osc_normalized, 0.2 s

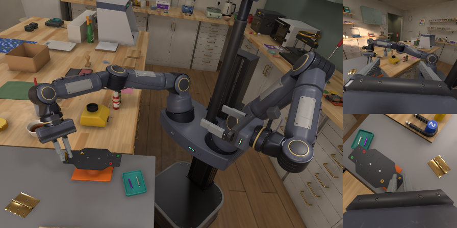R 687 -122 89, 1 50 -86, 100 -2 0, 15. L 358 215 341, 7 -100 -7, -100 -6 -3, 110. Camera 848 453 702, -62 -52 -59, -71 69 14

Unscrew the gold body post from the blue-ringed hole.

[0.005, -0.003, 0.002, -0.001, 0.001, -0.292, 0.73, 0.002, 0.001, -0.001, 0.000, 0.000, 0.000, -1.00]
